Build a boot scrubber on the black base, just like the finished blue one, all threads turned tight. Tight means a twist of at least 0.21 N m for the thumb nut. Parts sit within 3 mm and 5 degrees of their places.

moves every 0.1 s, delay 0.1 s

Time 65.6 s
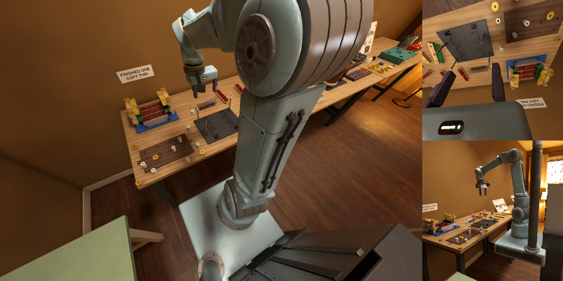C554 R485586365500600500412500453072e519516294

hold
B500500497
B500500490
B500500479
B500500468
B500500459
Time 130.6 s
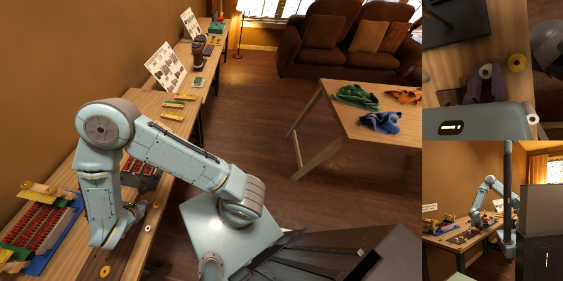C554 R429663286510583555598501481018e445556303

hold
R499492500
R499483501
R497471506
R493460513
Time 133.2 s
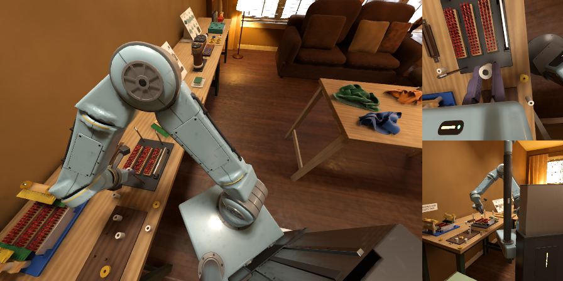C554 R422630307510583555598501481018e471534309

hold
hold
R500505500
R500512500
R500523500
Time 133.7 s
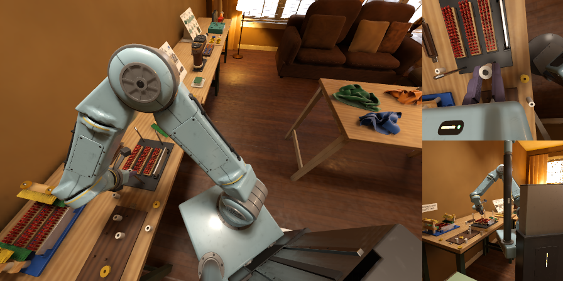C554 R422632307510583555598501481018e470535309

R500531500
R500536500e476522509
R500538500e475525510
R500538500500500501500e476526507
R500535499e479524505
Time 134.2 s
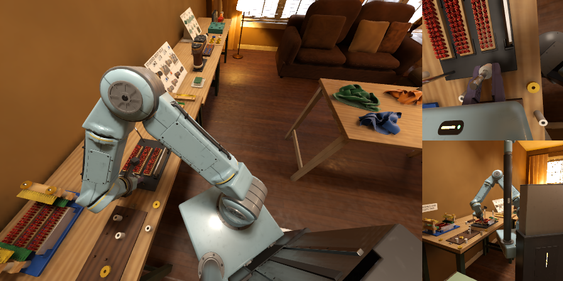C554 R422650307510583555598501481018e459545313

R501525500
R500515500
R500507500
R500502500
hold
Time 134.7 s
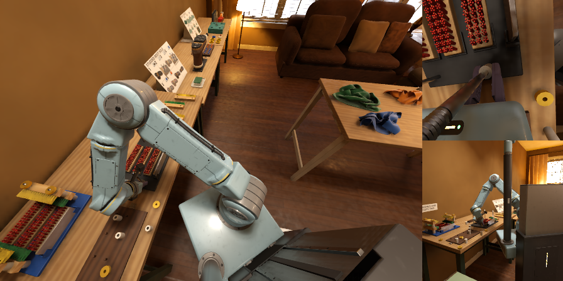C554 R422660307509583555598502481018e452553314

hold
R500500500500500500510
hold
hold
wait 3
R502494500
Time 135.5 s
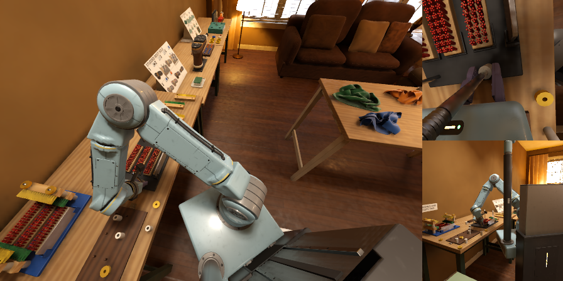C554 R422660307509583555598502481028e452553314

R503486499
R502471499
R501458500500501499506
R501449500e532469492
R498446499500500500500e534470491
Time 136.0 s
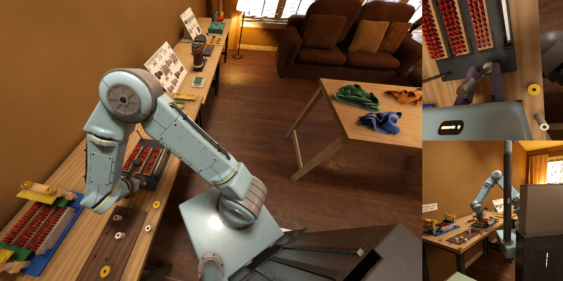C554 R423648307510583555598501481030e460544312

R492453495
R484466489
R474496482
R467522477
R464537476
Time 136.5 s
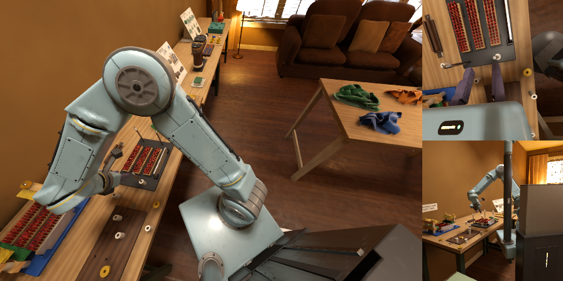C554 R416628302509583554598502480034e467536306

R465539476
R468537477500499500500e460538489
R471534479
R479524486
R488515491
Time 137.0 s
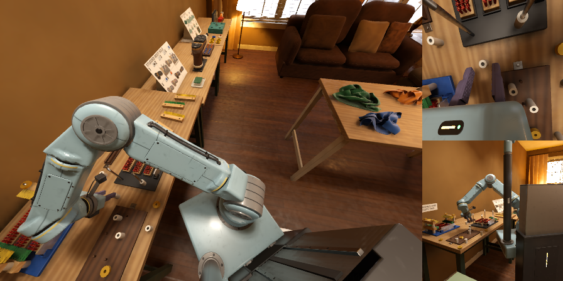C554 R398648289510583555598501481034e445556300

R494507496
hold
hold
hold
R502503505
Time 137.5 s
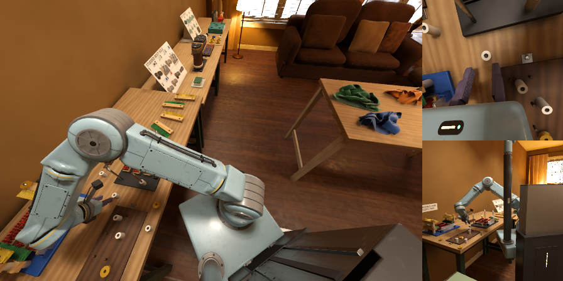C554 R394652287510583555598501481034e441560298

R504507510
R505514514
R504521513
R502522509
R501519503
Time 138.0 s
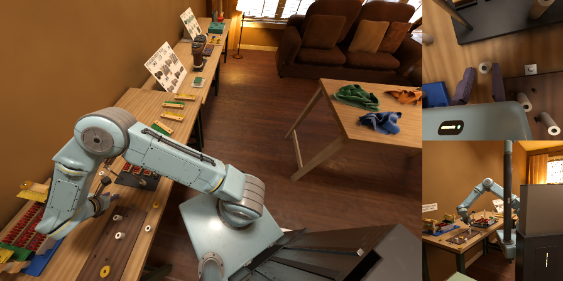C554 R396659292510583555598501481034e441562301

R497511500
R494505501
R495501501
hold
hold
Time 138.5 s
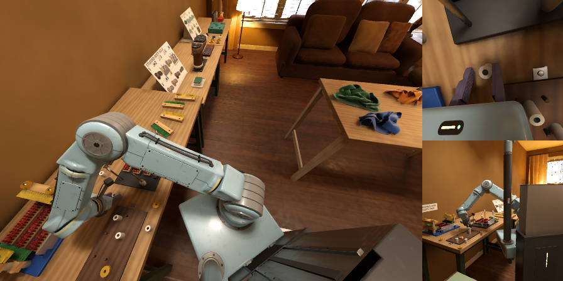C554 R395663293510583555598501481034e438567302

R500500500500500500466
hold
hold
hold
hold
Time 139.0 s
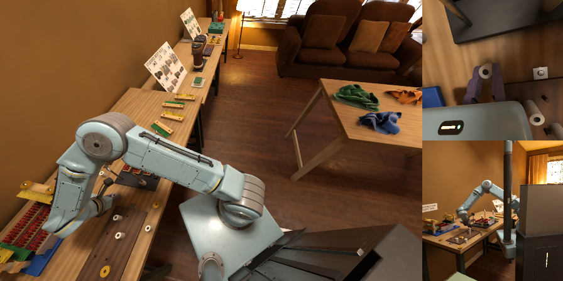C554 R395663293510583555598501481018e438567302

hold
hold
hold
R500493500e503497504
R500484501
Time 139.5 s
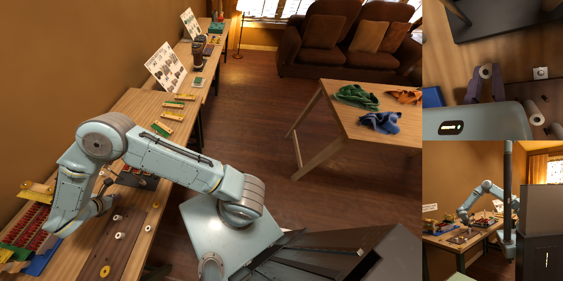C554 R395663293510583555598501481017e438567302

R500471506
R499459511
R499451516
R498449519
R498451519e523475505
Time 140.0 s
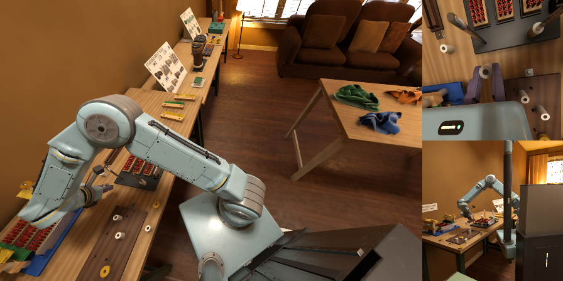C554 R394643299509583555598501481017e446555303

R499457517500501500500e520480505
R499469512
R499481507
R499492503
hold
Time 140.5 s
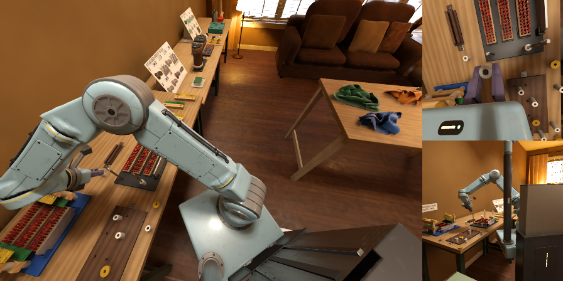C554 R394625305510583554598501480017e456545305

R500500500
hold
hold
R501500503
R501501506
R502502511
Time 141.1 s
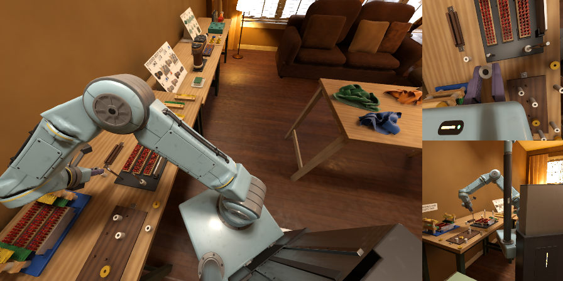C554 R394625306510583554598501480017e456545305

R502503514
R502505512
R502507507
R501507504
R500507502
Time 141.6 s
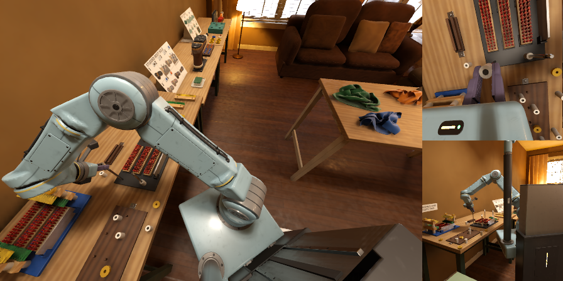C554 R395627312510583554598501480017e457545308

R500506500
R500505499
R500503500
R500502500
hold
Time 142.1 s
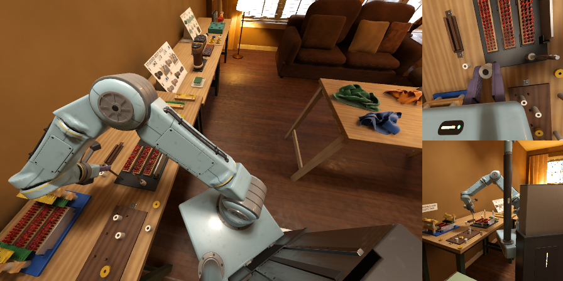C554 R395630312510583554598501480017e456546308

hold
R500505500
R500512500
R500522500
R500531500e488517507
R500536500e485521508
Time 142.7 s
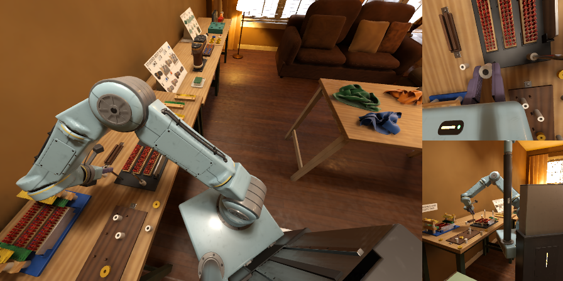C554 R395636312510583554598501480017e453549309

R500538500e485521507
R500537500e485521505
R500535500e486520504
R500525500e490515503
R500515500
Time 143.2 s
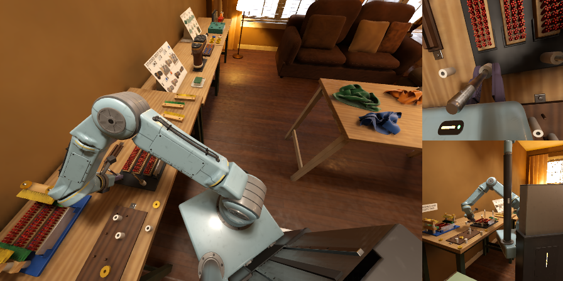C554 R395656312510583555598501480017e445561312

R500507500
hold
hold
hold
R500500500500500500510
hold
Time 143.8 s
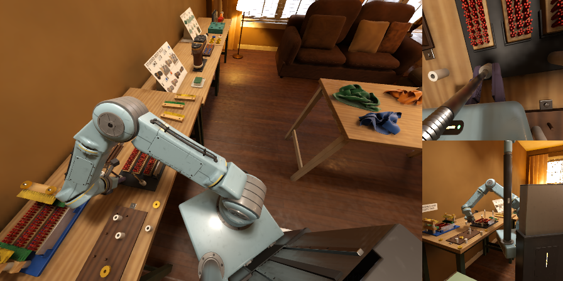C554 R395660312510583555598501480017e444563313

hold
hold
hold
hold
R502495500
R503487499
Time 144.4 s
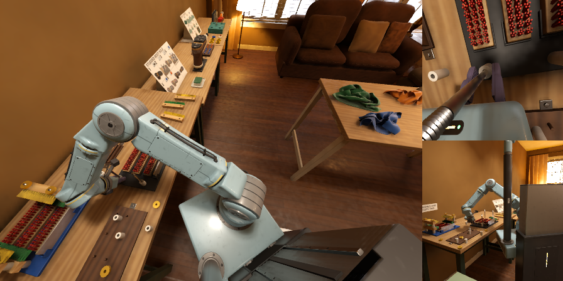C554 R395660312510583555598501481028e444563313

R502474499
R501462500500500500506
R501452500
R499447500e522473494
R495450501e518479494
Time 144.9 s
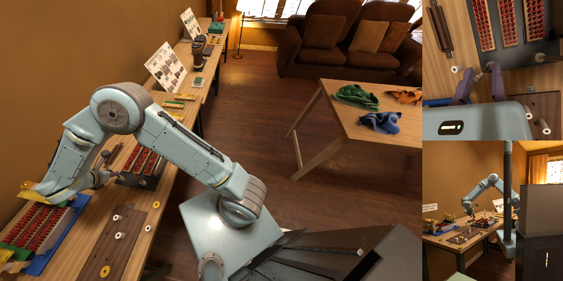C554 R396640312510583555598501481034e451552310

R489458503e511486493
R475483504e492506494
R464512506e475526497
R463534507e468536499
R470543505500499500500e470538500
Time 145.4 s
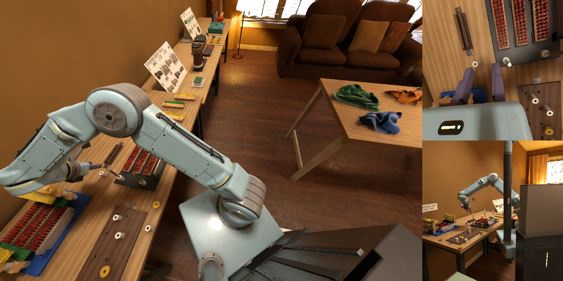C554 R386629313510583554598501480034e451551308

R475545504e473538500
R478541504e478535499
R485529503e484526499
R491518502e491516500
R496508500
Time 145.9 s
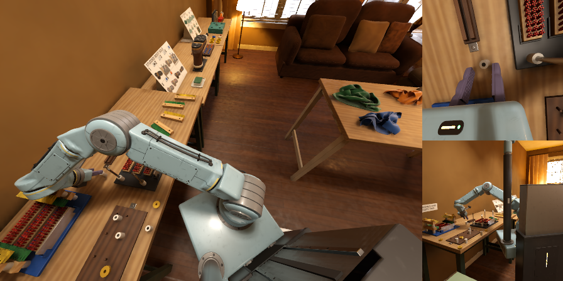C554 R372650316510583554598501481034e438570307

hold
hold
hold
R499504502
R499509504
R499517505
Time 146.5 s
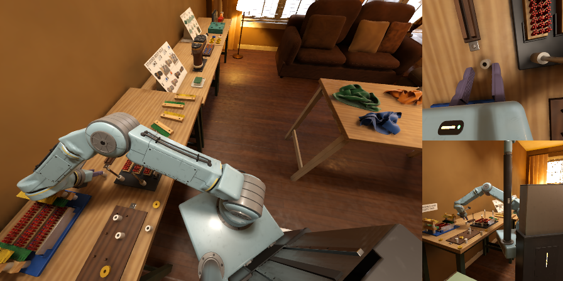C554 R371652316509583554598501481034e436572307

R500522505
R500521503
R499516501
R496510500
R493504501
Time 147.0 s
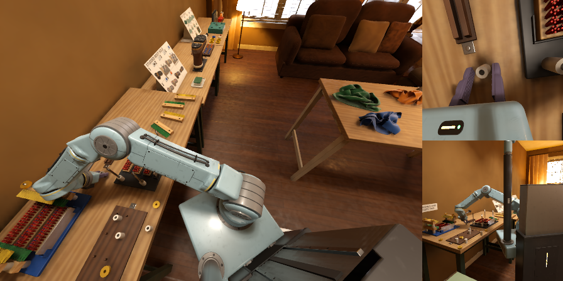C554 R371661318510583554598501481034e434578308

R495501501
hold
hold
R500500500501500500466
hold
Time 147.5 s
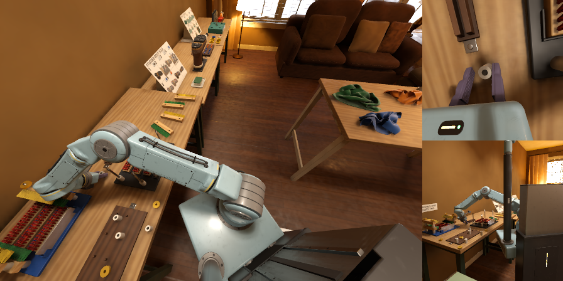C554 R369663318510583555598501481034e433580308

R500500500500500500500
hold
hold
hold
hold
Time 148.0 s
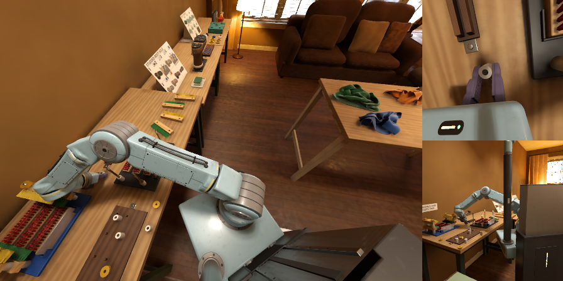C554 R369663318510583555598501481018e433580307

hold
R500492500
R501484502
R509475511
R518469522e521471519
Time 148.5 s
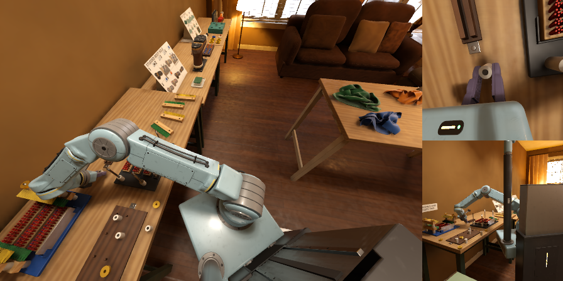C554 R370658319509583555598501481018e434578307

R527467531e527467525
R531470537e531467526
R533471539
R533471540
R532471540
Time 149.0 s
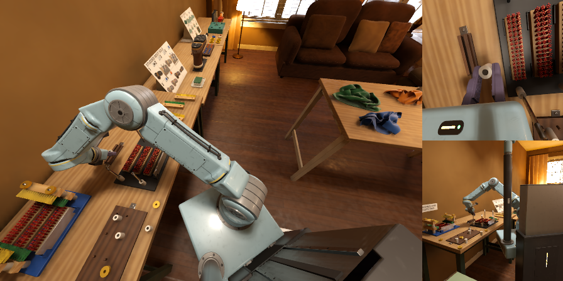C554 R386641338509583555598501481018e449560319

R532471540
R531472537
R528475533e531481512
R520482524
R512490515
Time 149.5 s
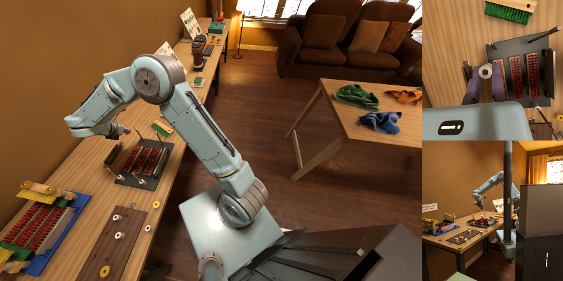C554 R402626358510583555598501481018e468546327

R505495507
hold
R500500500
hold
R500500500
